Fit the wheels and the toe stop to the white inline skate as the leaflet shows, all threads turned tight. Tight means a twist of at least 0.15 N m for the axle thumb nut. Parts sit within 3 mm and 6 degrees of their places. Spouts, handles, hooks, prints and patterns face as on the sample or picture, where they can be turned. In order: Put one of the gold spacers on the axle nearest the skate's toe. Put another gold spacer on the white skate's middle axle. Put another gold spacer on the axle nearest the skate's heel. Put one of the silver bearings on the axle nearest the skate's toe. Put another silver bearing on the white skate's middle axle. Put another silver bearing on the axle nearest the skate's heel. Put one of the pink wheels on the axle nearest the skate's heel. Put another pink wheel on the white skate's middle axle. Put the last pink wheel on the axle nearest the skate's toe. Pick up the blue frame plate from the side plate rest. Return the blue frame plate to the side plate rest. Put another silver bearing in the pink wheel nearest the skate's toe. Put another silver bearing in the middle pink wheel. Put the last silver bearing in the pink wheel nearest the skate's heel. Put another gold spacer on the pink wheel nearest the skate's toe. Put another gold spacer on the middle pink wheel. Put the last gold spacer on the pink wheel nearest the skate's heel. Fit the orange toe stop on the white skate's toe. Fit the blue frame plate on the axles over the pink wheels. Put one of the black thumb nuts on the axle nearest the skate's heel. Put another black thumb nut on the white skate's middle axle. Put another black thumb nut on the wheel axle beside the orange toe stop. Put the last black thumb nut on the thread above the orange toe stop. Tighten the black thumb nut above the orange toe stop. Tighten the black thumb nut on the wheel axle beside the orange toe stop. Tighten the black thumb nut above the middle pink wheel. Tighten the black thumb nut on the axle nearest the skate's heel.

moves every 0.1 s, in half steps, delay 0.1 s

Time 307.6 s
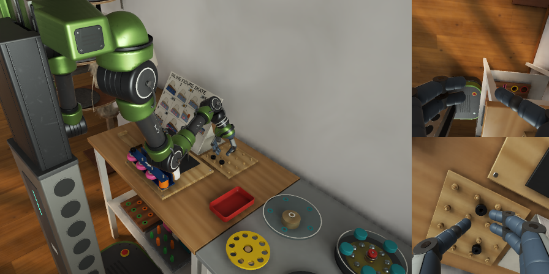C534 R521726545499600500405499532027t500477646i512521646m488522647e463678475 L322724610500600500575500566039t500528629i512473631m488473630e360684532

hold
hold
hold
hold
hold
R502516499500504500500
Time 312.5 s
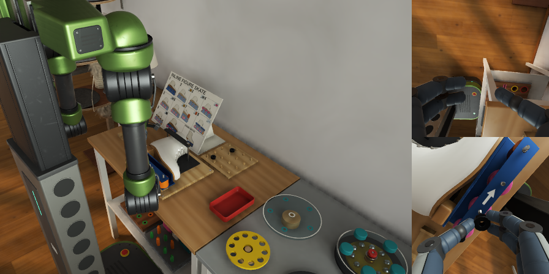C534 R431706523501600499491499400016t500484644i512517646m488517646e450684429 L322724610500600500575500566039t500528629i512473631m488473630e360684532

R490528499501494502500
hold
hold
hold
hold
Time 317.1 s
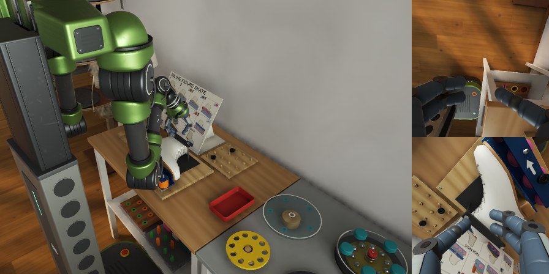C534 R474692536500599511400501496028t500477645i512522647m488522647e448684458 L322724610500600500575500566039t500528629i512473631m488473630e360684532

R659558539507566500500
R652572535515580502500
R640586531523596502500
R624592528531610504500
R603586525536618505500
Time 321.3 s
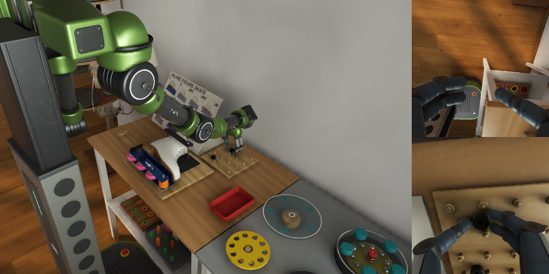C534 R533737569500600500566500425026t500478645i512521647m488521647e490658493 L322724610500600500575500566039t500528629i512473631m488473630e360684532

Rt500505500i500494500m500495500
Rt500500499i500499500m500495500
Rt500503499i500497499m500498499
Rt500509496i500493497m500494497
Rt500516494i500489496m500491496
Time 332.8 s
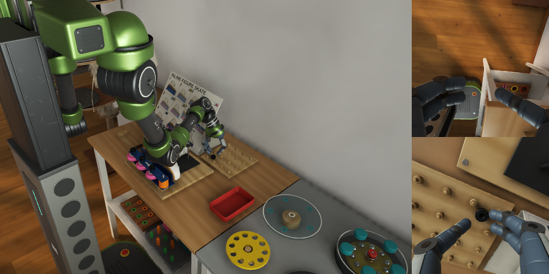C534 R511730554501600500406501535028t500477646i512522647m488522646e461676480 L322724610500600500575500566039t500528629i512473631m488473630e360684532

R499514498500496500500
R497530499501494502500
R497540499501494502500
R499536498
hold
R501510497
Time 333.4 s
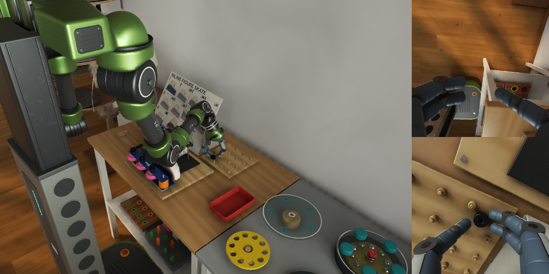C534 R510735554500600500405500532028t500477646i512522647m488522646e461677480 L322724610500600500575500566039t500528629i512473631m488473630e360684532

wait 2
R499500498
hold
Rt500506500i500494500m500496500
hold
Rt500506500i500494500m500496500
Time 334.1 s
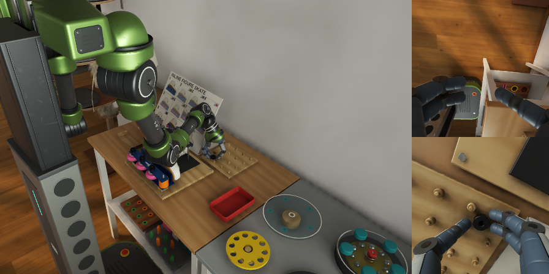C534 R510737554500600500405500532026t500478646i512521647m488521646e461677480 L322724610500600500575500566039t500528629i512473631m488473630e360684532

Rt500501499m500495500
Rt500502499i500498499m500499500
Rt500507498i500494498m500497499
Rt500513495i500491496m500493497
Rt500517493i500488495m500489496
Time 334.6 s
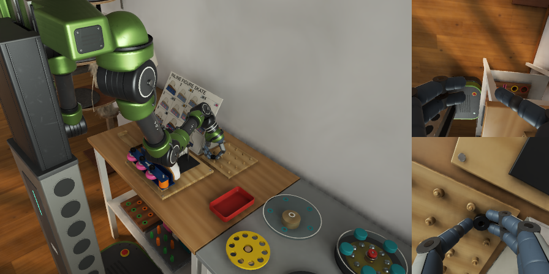C534 R510737554500600500405500532019t500481646i512517647m488518647e461677480 L322724610500600500575500566039t500528629i512473631m488473630e360684532

Rt500515494i500487495
hold
hold
Rm500489496
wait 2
R501486497
R501470497
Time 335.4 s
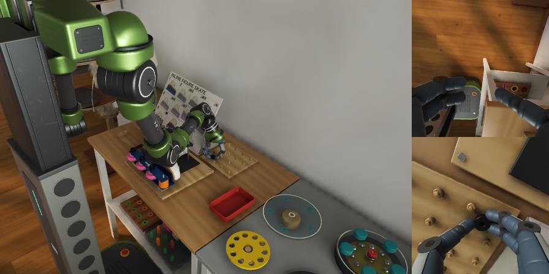C534 R510737554500600500405500532016t500484645i512516646m488518646e461677480 L322724610500600500575500566039t500528629i512473631m488473630e360684532

R500442496
R499414494
R493382481500498500500
R486362462500494500500
R469372425500488500500
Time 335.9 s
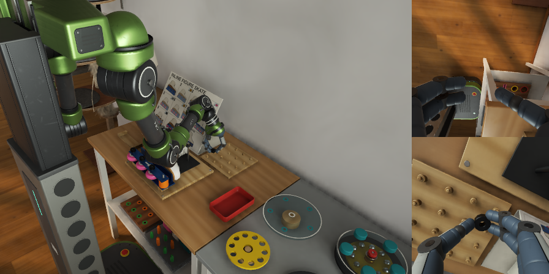C534 R510722553500600501405500532016t500484645i512516646m488518646e460677478 L322724610500600500575500566039t500528629i512473631m488473630e360684532

R454398389500482500500
R436430363498468501500
R419454352498454501500
R401470354498432501500
R388478363497412502500
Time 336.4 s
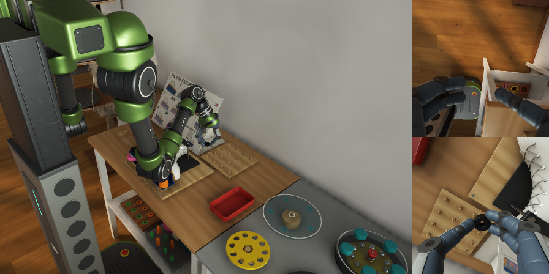C534 R501706534500600501401500517016t500484645i512516646m488518646e453683462 L322724610500600500575500566039t500528629i512473631m488473630e360684532

R377482376492394505500
R370482390488382510500
R363482402485376514500
R359484411485376517500
R365510424491384515500t500513495i500489496m500488495
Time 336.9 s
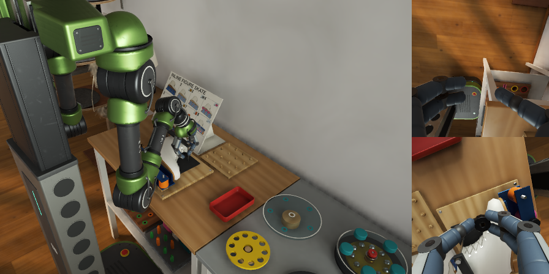C534 R476702510497600494414495449016t500484645i512515646m488518646e442684430 L322724610500600500575500566039t500528629i512473631m488473630e360684532

R380540436500400512500
R415564454514430503500
R449568471524460497500
R476552484523482495500
hold
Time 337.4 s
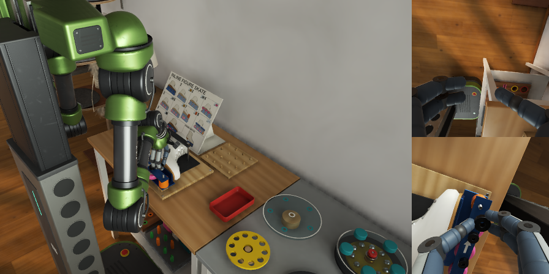C534 R455708498499600493461493408016t500484645i512515646m488518646e443676403 L322723610500600500575500566039t500528629i512473631m488473630e360684532

hold
R500504500503500501500
hold
hold
hold
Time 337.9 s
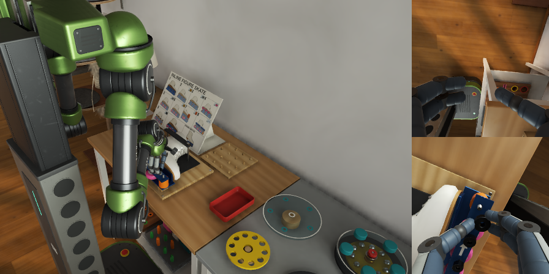C534 R454712498500600500463500407016t500484645i512515646m488518646e444672397 L322724610500600500575500566039t500528629i512473631m488473630e360684532

R511506495
R519510493
R522516493
R518520496
R512520497
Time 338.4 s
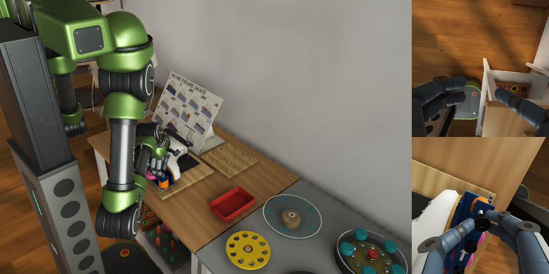C534 R456714497500600500463500407016t500484645i512515646m488518646e441672396 L322723610500600500575500566039t500528629i512473631m488473630e360684532

R506518499
R503516498
R501518497
hold
hold
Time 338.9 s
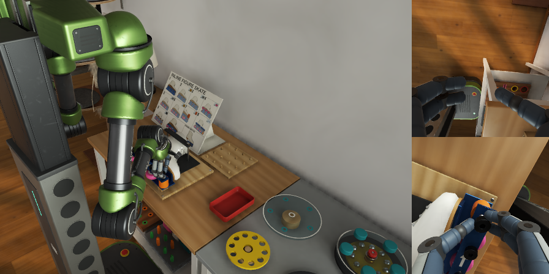C534 R457716497500600500463500407015t500484644i512514645m488518646e439672396 L322724610500600500575500566039t500528629i512473631m488473630e360684532

hold
Rt500512496i500491498m500486495
hold
hold
R502500499
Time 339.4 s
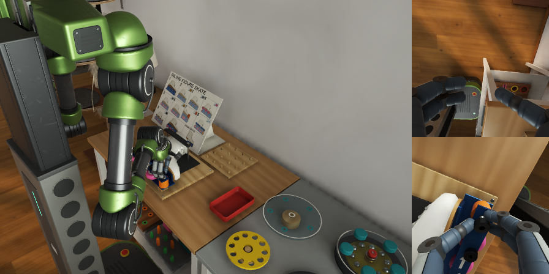C534 R457717497500600500463500407015t500484645i512513646m488518646e439672396 L322724610500600500575500566039t500528629i512473631m488473630e360684532

R501486497t500513495i500494498
R496480498
R490476499
R485480502
R479486504
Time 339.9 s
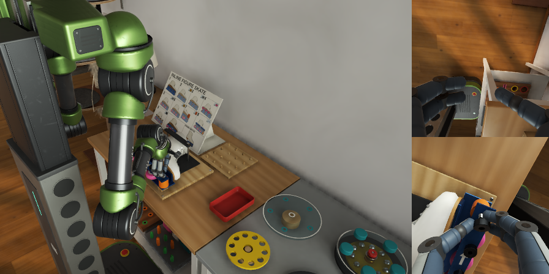C534 R457715497500600500463500407014t500484645i512512646m488518645e440672396 L322723610500600500575500566039t500528629i512473631m488473630e360684532

R483492503
hold
hold
hold
hold
R513490494501508502500
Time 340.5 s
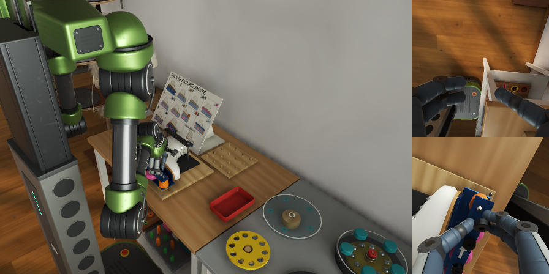C534 R454713498500600500463500407014t500484645i512512646m488518645e444672396 L322723610500600500575500566039t500528629i512473631m488473630e360684532

R527482490501518502500
R549484484500530500500
R565494480500540500500
R578502477500548500500
R581508475500552500500
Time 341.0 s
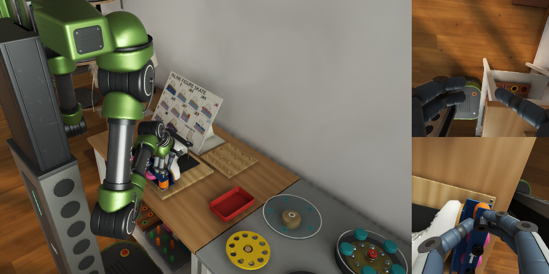C534 R462711495499600500448500414014t500484645i512512646m488518645e438672397 L322723610500600500575500566039t500528629i512473631m488473630e360684532

R581514475499552498500
R579522476499550498500
R572538479499544498500
R562552482500538500500
R543568485500528500500
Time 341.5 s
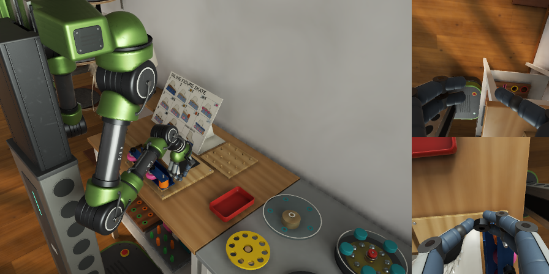C534 R477716491499600500423500437014t500484645i512512646m488518645e426674403 L322723610500600500575500566039t500528629i512473631m488473630e360684532

R527578490
R513584494499508498500
R507584496
R503578498i500496498
R502568499
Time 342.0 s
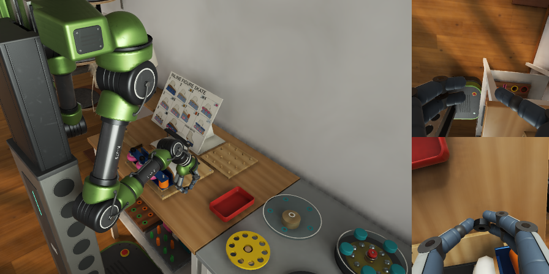C534 R482731490499600500417499445014t500484645i512512646m488518645e423674406 L322723610500600500575500566039t500528629i512473631m488473630e360684532

R500550500
R499534498
R499518498
hold
hold
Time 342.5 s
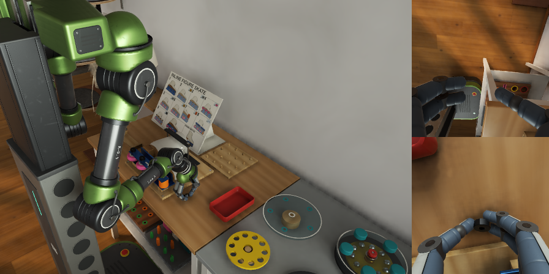C534 R482740490500600500417500445014t500484645i512513645m488518646e424674406 L322723610500600500575500566039t500528629i512473631m488473630e360684532

hold
Rt500507498i500498500m500493498
R501500497t500501500i500499500m500499500
Rt500498500i500501500m500501500
R502498499t500497500i500502500m500502500
Rt500496500i500504500m500503500
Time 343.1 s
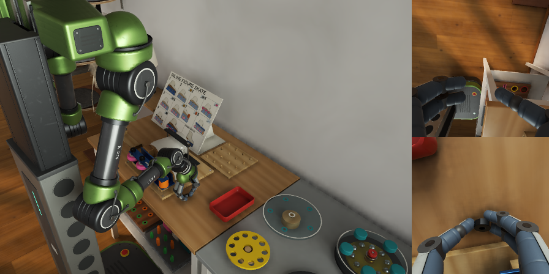C534 R482740490500600500417500445018t500482645i512514646m488520646e423674406 L322724610500600500575500566039t500528629i512473631m488473630e360684532

Rt500496500m500503500
Rt500497500i500504500
R499500498t500497500i500505500m500500499
Rm500499500
Ri500504500m500500501
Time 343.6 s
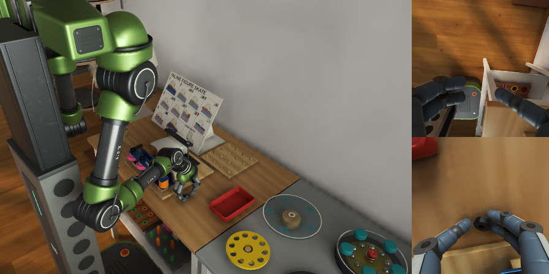C534 R482739490500600500417500445026t500478645i512519646m488523646e424674406 L322723610500600500575500566039t500528629i512473631m488473630e360684532

hold
hold
R498500497
R497500495
R497502495
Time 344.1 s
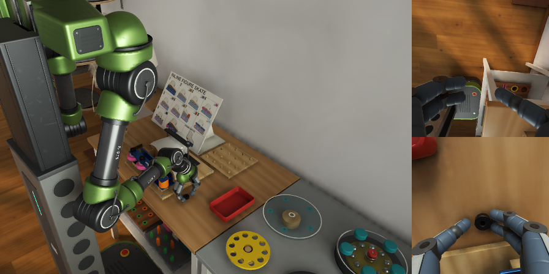C534 R482740490500600500417500445029t500477645i512523646m488523647e424674406 L322723610500600500575500566039t500528629i512473631m488473630e360684532

hold
hold
Rm500501500
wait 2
Rt500504500i500496500m500495500
hold
R501500497
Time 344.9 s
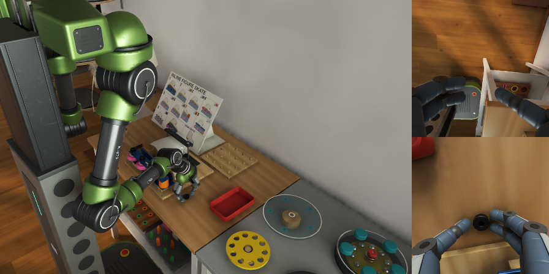C534 R481740489500600500417500445028t500477645i512522646m488522647e423674406 L322724610500600500575500566039t500528629i512473631m488473630e360684532

Rt500504500i500496500m500495500
Rm500495500
Rt500499500i500496500m500499500
Rt500501500i500501500m500499499
Rt500507498i500497499m500495498
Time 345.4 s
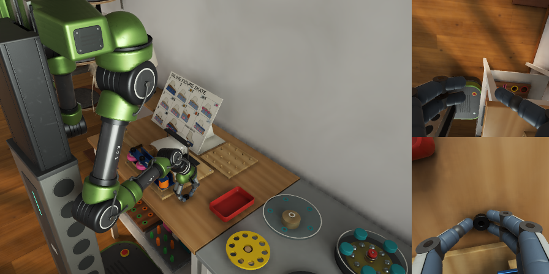C534 R481740489500600500417500445020t500480645i512518646m488517647e423674406 L322723610500600500575500566039t500528629i512473631m488473630e360684532

Rt500513496i500493498m500491497
Rt500515494i500489496m500488496
hold
Ri500489496m500487495
hold
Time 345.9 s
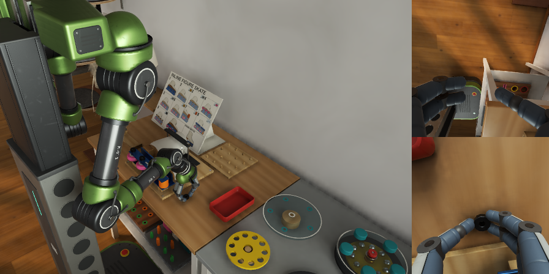C534 R481740489500600500417500445016t500484644i512517646m488517646e423674406 L322723610500600500575500566039t500528629i512473631m488473630e360684532

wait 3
R500500500
hold
R500502500
hold
hold
R502488499
R502472499
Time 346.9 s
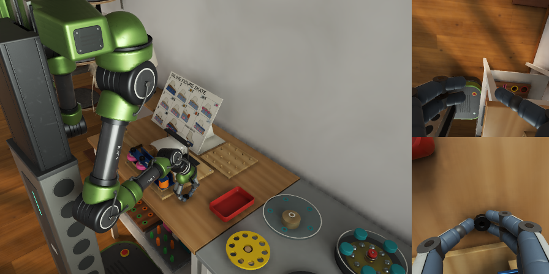C534 R481740489500600500417500445016t500483644i512516646m488517646e423674406 L322723610500600500575500566039t500528629i512473631m488473630e360684532

R500444500
R497416499499500498500
R491382501494496499500
R479360504491488496500
R443368515486466497500
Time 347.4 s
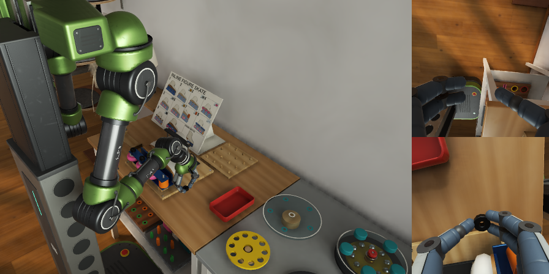C534 R480722490501600498418499443016t500483644i512516646m488517646e425674405 L322723610500600500575500566039t500528629i512473631m488473630e360684532

R404394525484442501500
R372432538487420506500
R365464545493410511500
R392500535506426510500
R428526521517450508500
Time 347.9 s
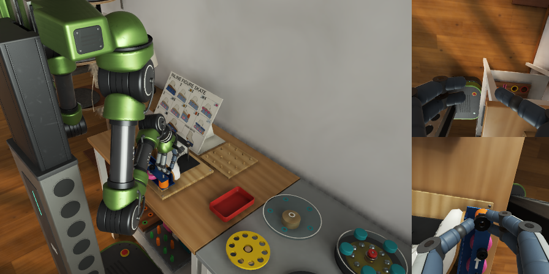C534 R461708496502600491449493414016t500483644i512516646m488517646e440676403 L322723610500600500575500566039t500528629i512473631m488473630e360684532

R462532507518474505500
hold
R494510499
hold
hold
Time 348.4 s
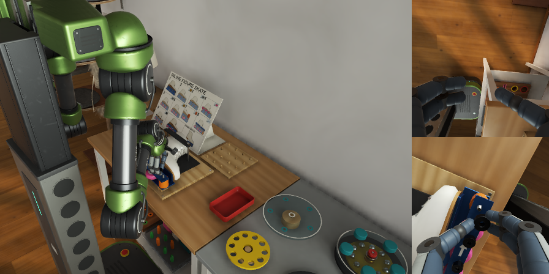C534 R454712498500600500464500407016t500483644i512516646m488517646e444673397 L322723610500600500575500566039t500528629i512473631m488473630e360684532

hold
R510504496
R517510494
R520514494
R518516496
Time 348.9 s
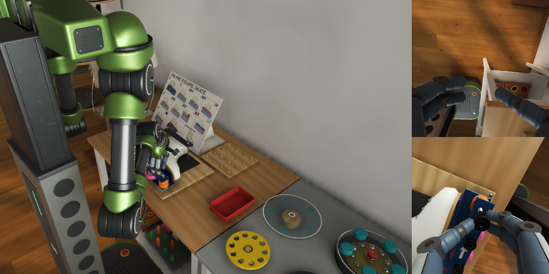C534 R456713497500600500464500407016t500483644i512516646m488517646e441672397 L322723610500600500575500566039t500528629i512473631m488473630e360684532

R512512497
hold
hold
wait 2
R501502497
R501506497
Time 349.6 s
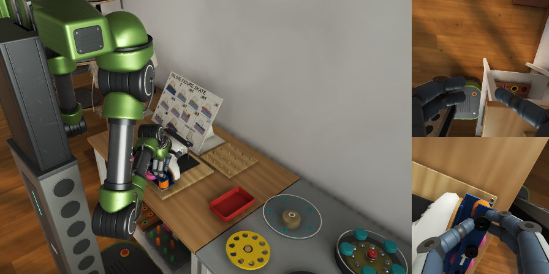C534 R458715497500600500464500407016t500483644i512516646m488517646e439672396 L322723610500600500575500566039t500528629i512473631m488473630e360684532

R501508497
R499510498
R499512498
R500512500
R500510500
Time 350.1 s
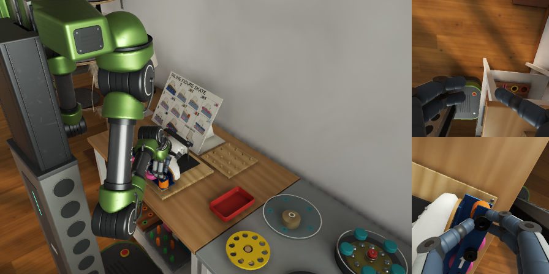C534 R458717497500600500464500407016t500483644i512516646m488516646e439672396 L322723610500600500575500566039t500528629i512473631m488473630e360684532

hold
hold
hold
R501504497500536500500
R501504497500574500500
R501504497500604500500
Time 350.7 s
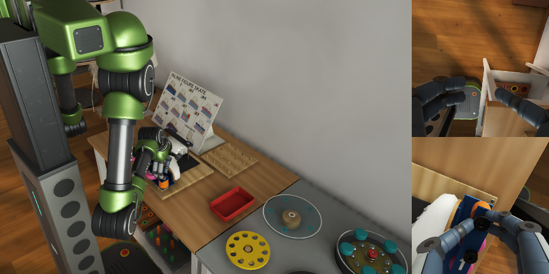C534 R458717497500600500461499408016t500483644i512516646m488516646e440672396 L322723610500600500575500566039t500528629i512473631m488473630e360684532

R502502499502616499500m500489497
R502502499502620499500
R502502499501620497500
R502502499501620497500
R502502499501614497500
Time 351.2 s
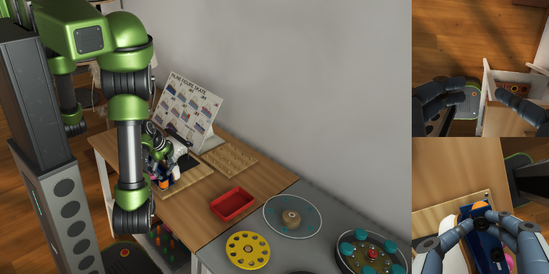C534 R458717496499600500409499459016t500483644i512515645m488516646e449676404 L322723610500600500575500566039t500528629i512473631m488473630e360684532

R502502499499584498500
R502502499499550498500
hold
hold
hold
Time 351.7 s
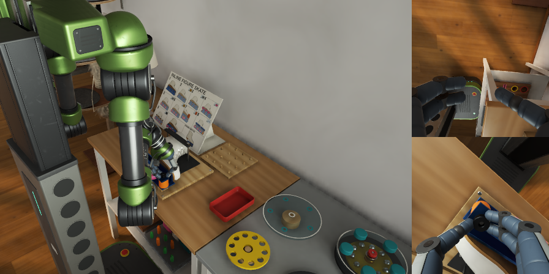C534 R458717496500600501401500510016t500483644i512516645m488516646e449680414 L322724610500600500575500566039t500528629i512473631m488473630e360684532

hold
Rt500506498i500495498m500494498
Rt500499500i500499500m500499500
Rt500498500i500501500m500501500
Rt500498500i500502500m500503500
Rt500498500i500502500
hold
R500496500t500500499i500501500m500501500
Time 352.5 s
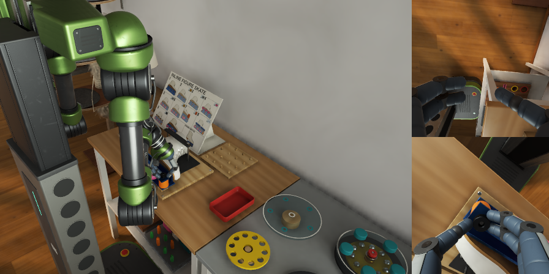C534 R458718496500600500401500512023t500479645i512519646m488519646e449680414 L322724610500600500575500566039t500528629i512473631m488473630e360684532

R499488498t500501500
R499476498
R501466497
R501466497t500499500m500502500
Rt500498500i500501500
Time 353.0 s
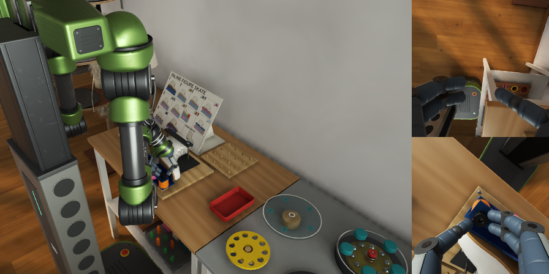C534 R458714496500600501401500512022t500480645i512519646m488519646e449681415 L322723610500600500575500566039t500528629i512473631m488473630e360684532

Ri500502500m500502500
Rt500498501i500502501
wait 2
R500496500 L501496497
R500488500e500490500 L501488497e500490500
R500474500e500476500 L501474497e500476500
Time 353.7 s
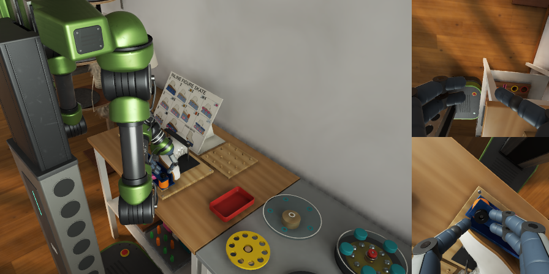C534 R458712496500600500401500512028t500477645i512522647m488522646e449681416 L322723610500600500575500566039t500528629i512473631m488473630e360684532

R501460497e499458498 L499458498e500460500
R501446497e500450500 L499444498e500450500
R501432497e499446503 L499432498e498444501
R501434497e499444503 L501432497e498444501
R499438498e499444503 L502436499e500444500
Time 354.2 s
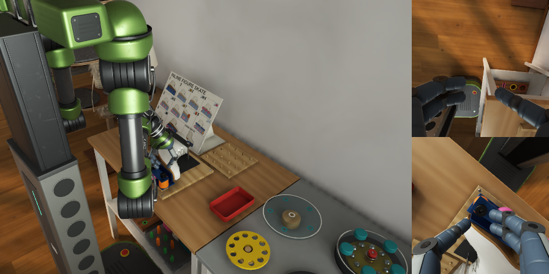C534 R458704496500600500401500512028t500477645i512522647m488522646e449674416 L322715610500600500575500566039t500528629i512473631m488473630e360677532

R499442498e500444500 L502442499e500444500
R499442498e500444500 L502442499e500444500
R502442499e500444500 L499442498e500444500
R501446497e499444498 L499444498e500444500
R501446497e499444498 L499446498e500444500
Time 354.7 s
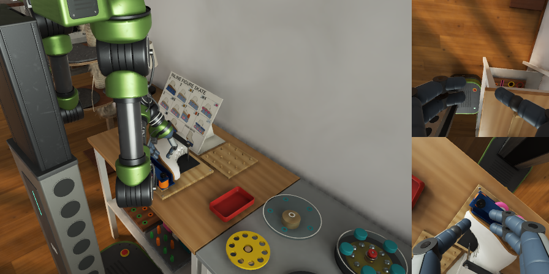C534 R458690497500600500401500512028t500477645i512522647m488522646e449660417 L322702610500600500575500566039t500528629i512473631m488473630e360663532

R501444497e500444500 L501442497e500444500
R501444497e500444500 L501442497e502444499
R501444497e500444500 L501442497e502444499
R499444498e500444500 L501444497e500444500
R499444498e500444500 L501444497e500444500
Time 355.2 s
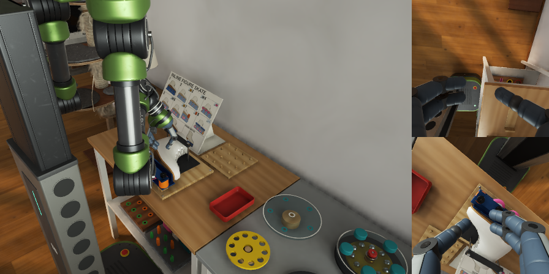C534 R458680496500600500401500512028t500477645i512522647m488522646e449651417 L322692610500600500575500566039t500528629i512473631m488473630e360654532

R500448500e499444498 L501446497e502444499
R502456499e500442496 L499456498e502444499
R501470497e500454496 L500468500e502456499
R501484497
L501492497
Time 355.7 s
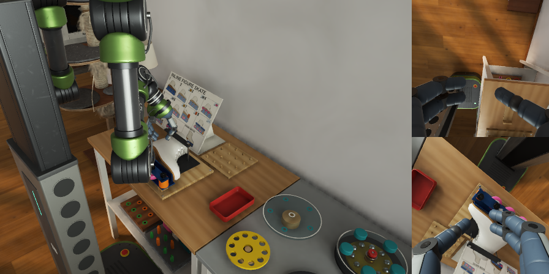C534 R458671497500600500401500512028t500477645i512522647m488522646e449640416 L322682610500600500575500566039t500528629i512473631m488473630e360643532

L501496497
hold
hold
B499501498
B493506491
B484513480
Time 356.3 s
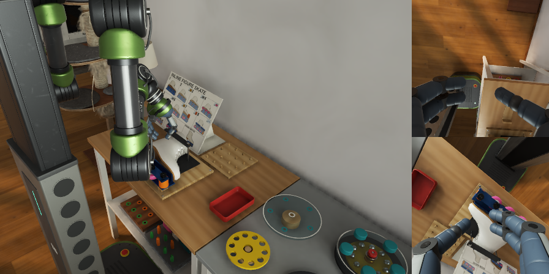C534 R458670496500600500401500512028t500477645i512522647m488522646e447639415 L322682611500600500575500566039t500528629i512473631m488473630e359642532

B475522468
B467529458
B461535450
B456540443
B453544438
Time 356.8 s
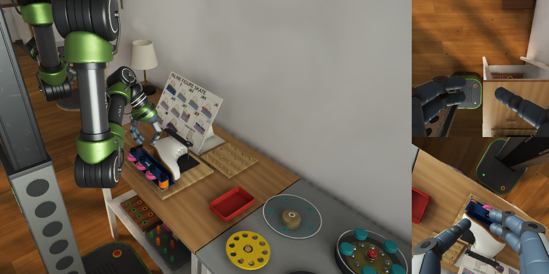C534 R443670487500600501403500524028t500477645i512522647m488522646e424639408 L322681617500600500583500556039t500528629i512473631m488473630e350642534

B451545435
B452544436
B454542438
B457539443
B462534450
